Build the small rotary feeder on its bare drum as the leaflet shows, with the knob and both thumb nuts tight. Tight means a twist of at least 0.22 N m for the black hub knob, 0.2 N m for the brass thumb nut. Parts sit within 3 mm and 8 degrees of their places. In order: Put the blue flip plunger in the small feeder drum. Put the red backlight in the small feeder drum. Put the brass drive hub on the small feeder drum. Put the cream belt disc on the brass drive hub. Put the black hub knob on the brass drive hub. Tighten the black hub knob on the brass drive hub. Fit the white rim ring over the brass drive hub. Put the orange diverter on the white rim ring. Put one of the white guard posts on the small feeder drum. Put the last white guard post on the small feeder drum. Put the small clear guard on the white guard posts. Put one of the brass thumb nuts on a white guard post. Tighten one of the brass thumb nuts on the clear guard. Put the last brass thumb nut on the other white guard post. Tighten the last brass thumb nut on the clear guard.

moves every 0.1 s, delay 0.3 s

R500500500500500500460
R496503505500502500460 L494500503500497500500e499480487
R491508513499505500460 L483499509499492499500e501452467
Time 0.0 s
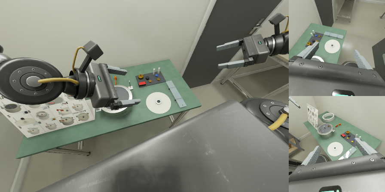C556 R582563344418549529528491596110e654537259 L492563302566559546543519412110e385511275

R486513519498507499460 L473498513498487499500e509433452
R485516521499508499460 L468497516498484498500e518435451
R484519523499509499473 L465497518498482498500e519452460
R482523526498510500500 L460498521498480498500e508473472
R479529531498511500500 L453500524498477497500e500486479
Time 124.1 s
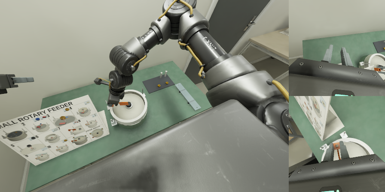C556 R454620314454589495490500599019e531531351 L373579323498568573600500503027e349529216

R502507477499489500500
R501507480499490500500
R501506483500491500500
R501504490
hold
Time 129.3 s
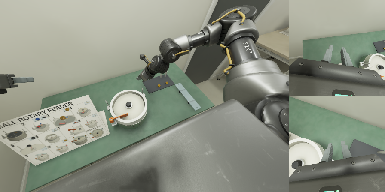C556 R494619370450576541554491584027e584539354 L373578323498568573600500503027e349529215

R538499533502519504500
R539499532502519504500
R539501533503519503500
R537506532503518503500
R535513532503519504500e508511497
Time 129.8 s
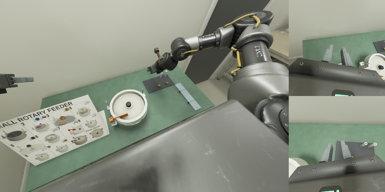C556 R513618389462571559580493560027e597541350 L373578323498568573600500503027e349529215

R532523531502519504500e501514501
R527533530502518504500e494520503
R523539527502515503500e491524504
R519537523502511502500e491522504
R514529517501506501500
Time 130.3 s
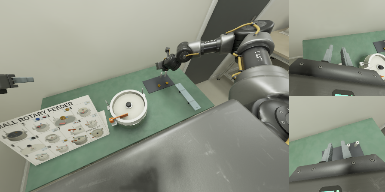C556 R531626407479567572595498530027e603546348 L373579323498568573600500503027e349529216

R510522512
R506513508501500500500
hold
R500501500
hold
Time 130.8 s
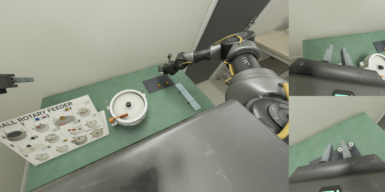C556 R540641417488565575599500516027e599556349 L373578323498568573600500503027e349529215

hold
R500507499
R500514499
R500518499
R500517500
R500516500
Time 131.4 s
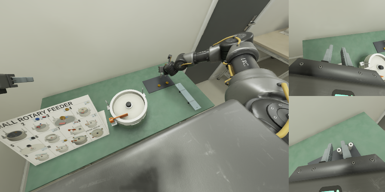C556 R540643417488564576599500516027e599557349 L373578323498568573600500503027e349529216

R500512500
R500507499
hold
hold
R500499500500500500473
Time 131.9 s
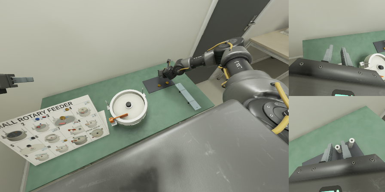C556 R540651417488564576599500516027e596563349 L373578323498568573600500503027e349529215

hold
hold
hold
hold
hold
R500499500
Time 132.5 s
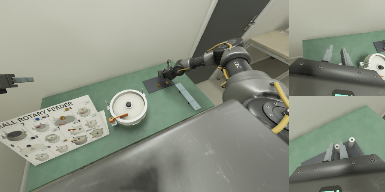C556 R540652417488564576599500516015e596563349 L373578323498568573600500503027e349529216

R500491500
R500484500
R500482500
R500485499e503489500
R500490500
R500497500
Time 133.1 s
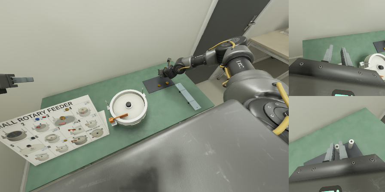C556 R540648417488564576599500516014e597561349 L373578323498568573600500503027e349529215

hold
hold
R494490495500499500500
R487480488500496500500
R479469481500494500500
R473464476500492500500
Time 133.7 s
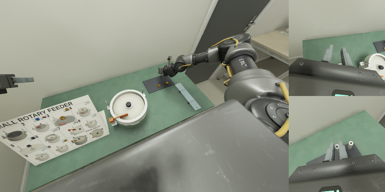C556 R540645417488564576599500516014e598558349 L373578323498568573600500503027e349529215

R468462473500491500500
R466466470499490500500e493478503
R463472468499489500500e488481505
R460478465500488500500e484486508
R458484463500487500500e480489508
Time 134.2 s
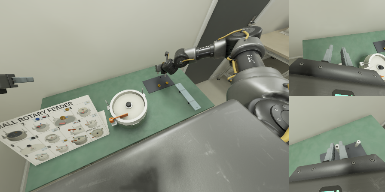C556 R529629407479564574596500527014e600551349 L373578323498568573600500503027e349529216

R457486462500487500500
R457488461499487500500
R457489461500487500500
R458489462500488500500
R457489461500487500500e461486507
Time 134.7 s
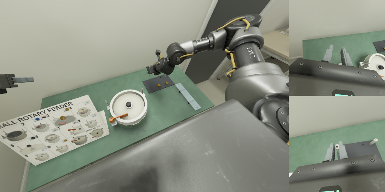C556 R508618388464564568588500547014e591543352 L373578323498568573600500503027e349529216

R457489461500487500500
R457489460500487500500
R458489461499487500500
R459490461499487500500e458486499
R459489461500487500500e456486497
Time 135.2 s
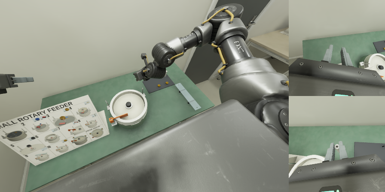C556 R486612367449564557575500566014e572537356 L373578323498568573600500503027e349529215

R459489461500487500500e456488495
R462493464500488500500
R466496468500490500500
R474499475500492500500
R479501480499493500500
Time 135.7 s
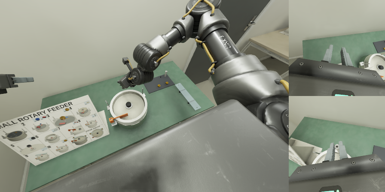C556 R464607346437564544557500582014e549531355 L373578323498568573600500503027e349529216

R482502482499494501500
R483503483500495501500
R484504484500495500500
R483505483500494500500
R485505485500495500500e487506497
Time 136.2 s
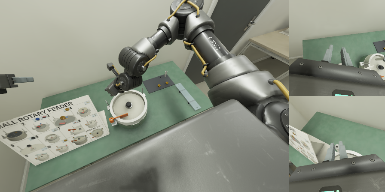C556 R450606333432565534545501589014e536532353 L373578323498568573600500503027e349529216

R488504488500496500500e488504497
R493502493e495502498
R497501497500499501500
hold
hold
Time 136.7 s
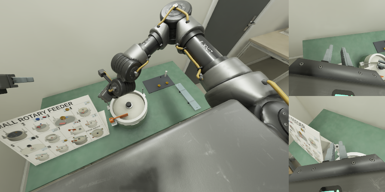C556 R442609325429565528537500593014e529536351 L373579323498568573600500503027e350529216

hold
hold
R501502500
R501504501500500499500
R501505501
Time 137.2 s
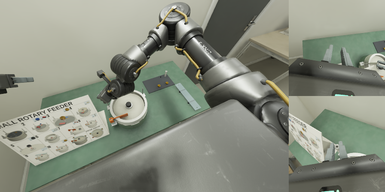C556 R441609325428564527536501593014e528536351 L373578323498568573600500503027e349529215

R500504500
R500505499
R500505499
hold
hold
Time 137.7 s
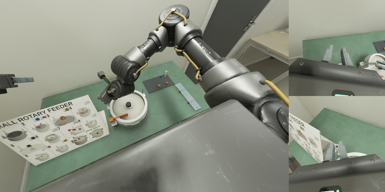C556 R441611325429565527536500593014e528538351 L373578323498568573600500503027e349529215

hold
R500508500
R500516500
R501520501
R501520500
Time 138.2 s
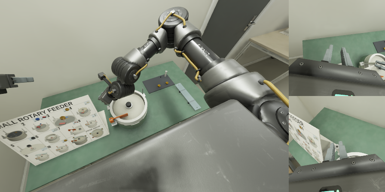C556 R441612325429565527536500593014e528539351 L373578323498568573600500503027e349529216

R500520500
R500519500e504520502
R501520500e504518501
R501519500
R500516500
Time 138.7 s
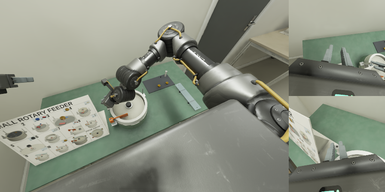C556 R441623325429565527536500593014e530550352 L373578323498568573600500503027e349529215

R500512500
R501506499
hold
R500501500
hold
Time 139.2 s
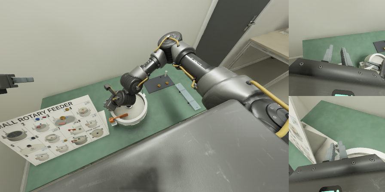C556 R441631325429565527536500593014e531559352 L373578323498568573600500503027e349529215

R500501500500500500513
hold
hold
hold
R500498499
R500488499
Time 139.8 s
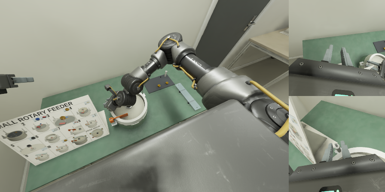C556 R442631325429564528536500593027e532559353 L373579323498568573600500503027e349529216

R501476501
R505465505
R512462511500502499500
R525474522500505499500e520467505
R536490532499508499500
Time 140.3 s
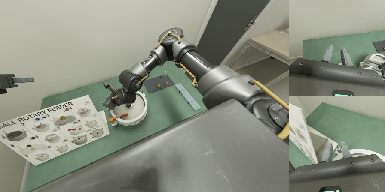C556 R442625325429564528536500593027e531555353 L373578323498568573600500503027e350529215

R542499537499509500500
R543501538499509500500
R543501537500509499500
R542500537500509499500e550498500
R542500537500509499500e551499497
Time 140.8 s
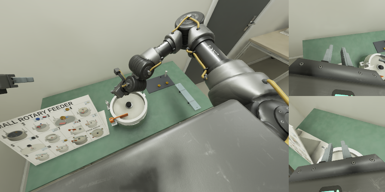C556 R458616339433565535546501589027e546543356 L373579323498568573600500503027e349529215

R542500537499509499500e550500495
R543500537499509500500e550501493
R543501538500509500500
R543501537500508499500
R542500537499508499500
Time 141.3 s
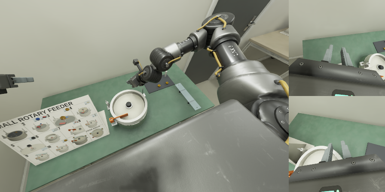C556 R480616359440567544560501580027e572544357 L373579323498568573600500503027e350529216

R542499537499509500500
R542500537500509500500e534500487
R542500536500509499500
R542500536500509499500
R542500536499509499500
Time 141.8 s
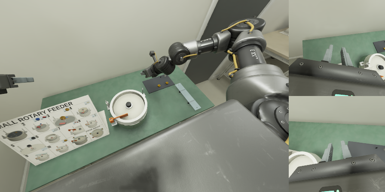C556 R502616379448567552572501570027e596546351 L373579323498568573600500503027e349529216

R542500536499509499500
R543501537500509500500e518500490
R542505536500509500500e515502490
R540514534500508499500e510507494
R537524531500508499500e505511497
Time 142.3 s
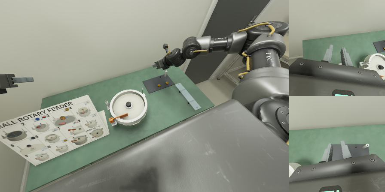C556 R524616399458569559582501557027e610546344 L373578323498568573600500503027e349529216

R532534527500508499500e499514501
R527539522500507500500
R522537518500505500500
R519533515500504500500
R514525511500502500500
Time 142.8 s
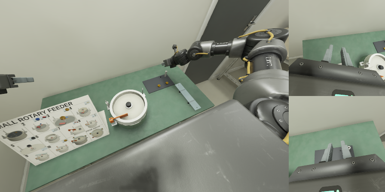C556 R543628415468569564589500545027e614550341 L373578323498568573600500503027e349529216

R509518508
R504509504
hold
hold
R500506499
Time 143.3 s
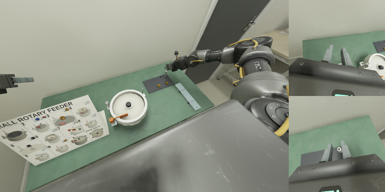C556 R551642422471570565591500541027e611557342 L373578323498568573600500503027e349529215

R500513500
R500518500
R500518499
R500516499
R500512499
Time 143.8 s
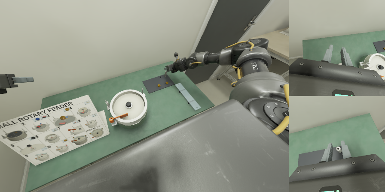C556 R551646422471570565591500541027e611559343 L373578323498568573600500503027e349529216

R500506499
hold
R500500500
R500500500500500500473
hold
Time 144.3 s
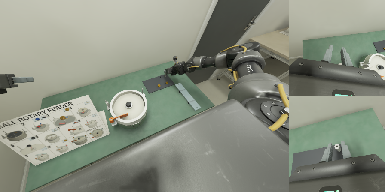C556 R551652422471570565591500541027e608564343 L373578323498568573600500503027e349529216

hold
hold
R500498500
R500491500
R500484500e503488500
R500482500
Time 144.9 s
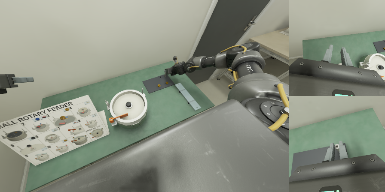C556 R551652422471570565591500541015e608564343 L373578323498568573600500503027e349529215

R500484500
R500491500
R500497500
hold
hold
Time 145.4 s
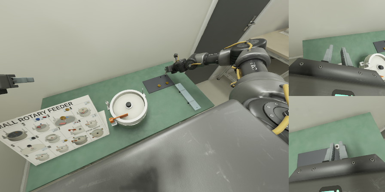C556 R551646422471570565591500541015e610559343 L373579323498568573600500503027e349529216

R495491494500497500500
R489481486500494500500
R483471478500491500500
R478467472500488500500
R474466467500486500500
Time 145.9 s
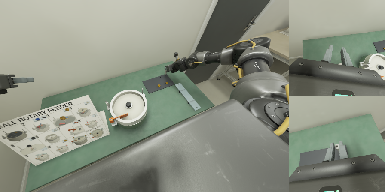C556 R550642420469570565590500543015e611558342 L373579323498568573600500503027e349529215

R471469464500485500500
R469473461500483500500
R468476460500482500500e504487497
R467478458499482500500
R467479457499482500500
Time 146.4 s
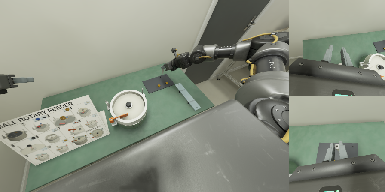C556 R537626404455569556578500563015e618551338 L373579323498568573600500503027e349529216

R467479457499482500500
R467479457500482500500
R467480457500481500500
R468481457500482501500
R471484460499483500500e488488508
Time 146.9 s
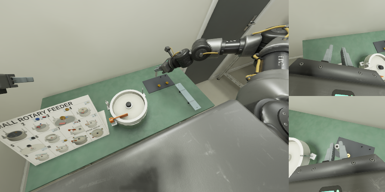C556 R520614381440570539554500584015e619545337 L373578323498568573600500503027e349529216

R473487464499485500500e487488509
R478493470500487500500e486493509
R482499475500490500500
R486503480500491501500
R487505481499492501500
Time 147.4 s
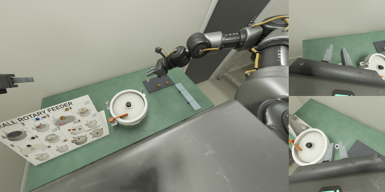C556 R505606361431570519527500596015e614540341 L373578323498568573600500503027e349529216

R489507483499493500500
R490506486500494500500
R494504492
hold
hold
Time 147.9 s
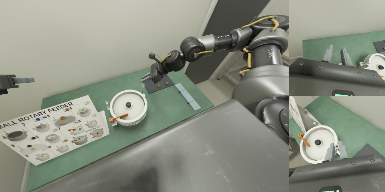C556 R498609350429570508512500599015e608541344 L373579323498568573600500503027e349529215

hold
hold
R500502500
R500504500500500499500
R501505500
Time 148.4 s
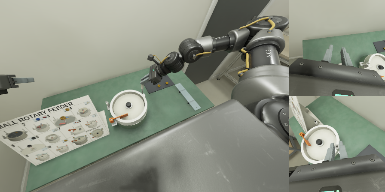C556 R497610349428569507510500599015e607542345 L373579323498568573600500503027e349529216

R501505500
R500505500
R500505500
hold
hold
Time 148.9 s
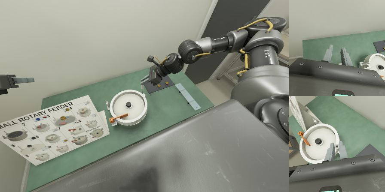C556 R497612349429570507510500599015e606543345 L373579323498568573600500503027e349529216

R500500500
hold
R500501500
R500507500
R500515500
R500519500e497511502
R500520500e497510502
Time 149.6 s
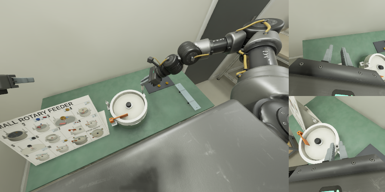C556 R497613349429570507510500599015e606544346 L373579323498568573600500503027e349529216

R500520500e498512502
R501520500e497511501
R501520500
R500519500
R500517500
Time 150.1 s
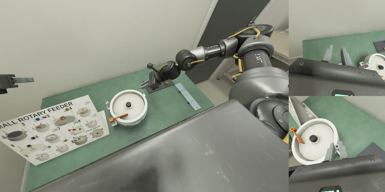C556 R497623349429570507510500599015e605549347 L373579323498568573600500503027e349529215

R500512499
R500506500
R500502500
hold
hold
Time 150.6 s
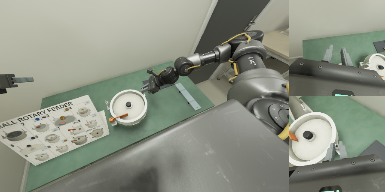C556 R497631349429570507510500599015e603554347 L373578323498568573600500503027e349529215

R500501500500500500512
hold
hold
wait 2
R500500500
R501498500
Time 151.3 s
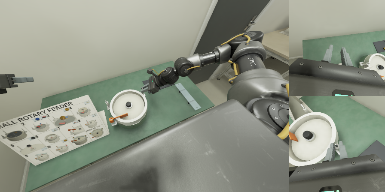C556 R497631349429570507510500599015e603555347 L373578323498568573600500503027e349529216

R503489500500501500500
R507479501500502500500
R523477504500508500500
R539482508500513500500
R548492515500516500500
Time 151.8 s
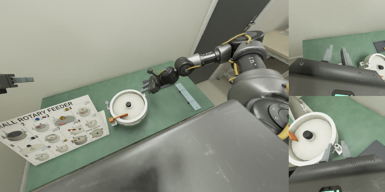C556 R498630349429570508511500599027e604554347 L373578323498568573600500503027e349529215

R551500521500517500540e540498469
R549508524500517500500
R547511526500517500500
R549513523500517500500
R551513519500517500500
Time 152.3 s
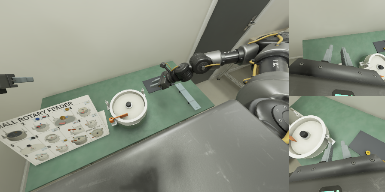C556 R517623356432570524533500594027e622550335 L373578323498568573600500503027e349529216

R553513511500518500500
R554513505500518500500
R554512498501517499500
R553512493501516499500
R552512490500517500500
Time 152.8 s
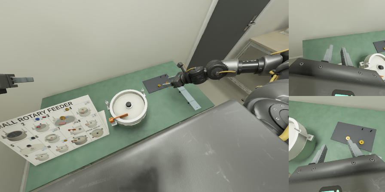C556 R543629366443570543560501580067e637553318 L373578323498568573600500503027e349529215

R551514490500517500500
R547522494500516500500
R541531498500516500500
R533534501500513500500e495503514
R525532503500508500500
